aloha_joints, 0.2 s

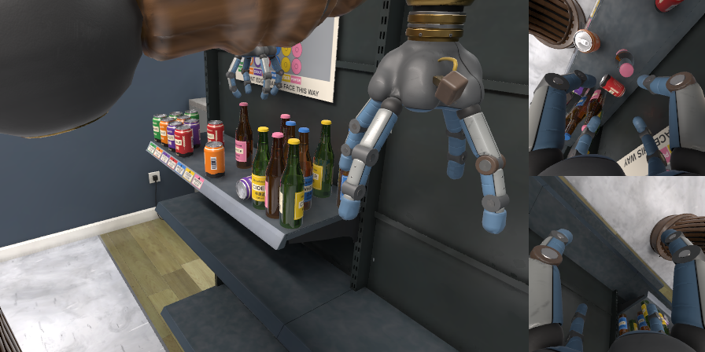R joints 93 90 -78 105 94 -101 -78, 504 -646 298, 0 0 -100, 0 100 0, 195, tips 0 -110 179, 109 0 179, 0 109 179, -109 0 179. L joints 31 91 -82 80 91 -96 -50, 788 139 274, -1 -4 -100, 17 98 -4, 105, tips 0 62 179, 62 0 179, 0 -62 179, -62 0 179. Torso joints 512. Base. Camera 81 -921 502, 53 76 -38, 82 -57 1
[0.540, 1.589, -1.434, 1.396, 1.596, -1.678, -0.881, 0.54, 0.000, 0.062, 0.179, 0.062, 0.000, 0.179, 0.000, -0.062, 0.179, -0.062, 0.000, 0.179, 1.629, 1.579, -1.365, 1.838, 1.633, -1.765, -1.355, 1.00, 0.000, -0.110, 0.179, 0.109, 0.000, 0.179, 0.000, 0.109, 0.179, -0.109, 0.000, 0.179, 0.512, 0.000, 0.000, 0.000]

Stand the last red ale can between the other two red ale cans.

[0.500, 1.543, -1.463, 1.367, 1.571, -1.612, -0.490, 0.55, 0.000, 0.063, 0.179, 0.064, 0.000, 0.179, 0.000, -0.064, 0.179, -0.064, 0.000, 0.179, 1.629, 1.583, -1.361, 1.837, 1.638, -1.769, -1.355, 1.00, 0.000, -0.110, 0.179, 0.109, 0.000, 0.179, 0.000, 0.109, 0.179, -0.109, 0.000, 0.179, 0.508, 0.000, 0.000, 0.000]
